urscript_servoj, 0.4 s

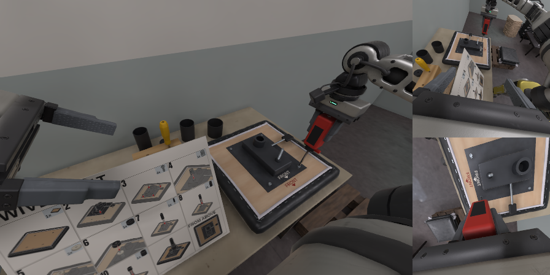R joints 111 106 -101 109 -92 100 -88, 275 -519 957, 0 0 -100, 100 1 0, 42. L joints 133 49 -118 129 -27 33 -47, 307 7 1107, -6 -81 -58, -100 7 0, 110. Torso joints 385. Base. Head -29 41. Camera 113 -39 1265, 66 -36 -66, -48 -88 0
servoj([1.9318, 1.8542, -1.7565, 1.8969, -1.6132, 1.7535, -1.5321]) # right
rq_move(158) # right
servoj([2.3285, 0.8590, -2.0596, 2.2478, -0.4639, 0.5738, -0.8279]) # left
rq_move(0) # left
set_torso([0.385])
set_base([0.000, 0.000, 0.0000])
set_head([-0.5036, 0.7239])

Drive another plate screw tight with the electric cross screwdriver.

servoj([1.9236, 1.8566, -1.7731, 1.8948, -1.6156, 1.7315, -1.5350]) # right
rq_move(181) # right
servoj([2.3275, 0.8529, -2.0579, 2.2431, -0.4620, 0.5742, -0.8264]) # left
set_torso([0.384])
set_base([0.000, 0.000, 0.0001])
set_head([-0.5059, 0.7232])
